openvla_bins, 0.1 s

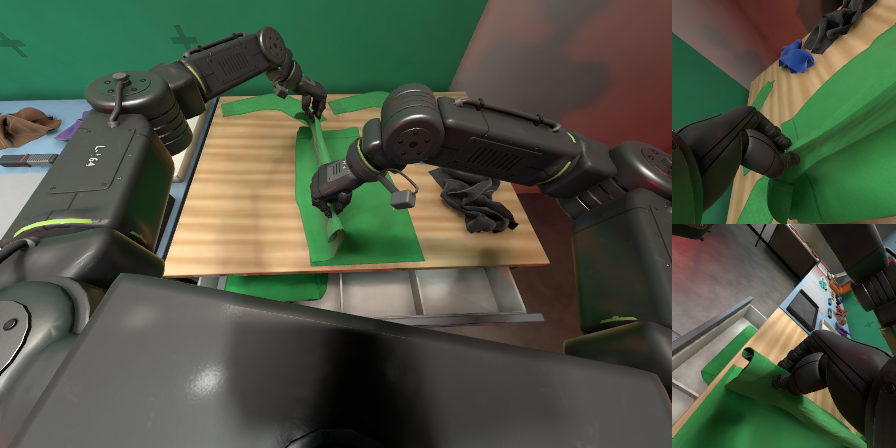R -8 -24 418, 0 47 88, -100 1 -1, 0, tips 11 31 105, 18 43 106, 5 43 106, -10 37 102, -24 40 92. L -56 -306 645, 0 47 88, -95 29 -15, 0, tips 16 -28 104, 18 -40 105, 4 -37 105, -10 -38 103, -23 -40 92. Base. Head 10 62. Camera 687, 0 -47 -89

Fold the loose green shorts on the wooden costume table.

132 130 132 128 127 127 0 128 128 128 128 128 128 128 128 128 128 128 128 128 128 128 130 129 130 129 128 127 0 128 128 128 128 128 128 128 128 128 128 128 128 128 128 128 128 128 128 128 128
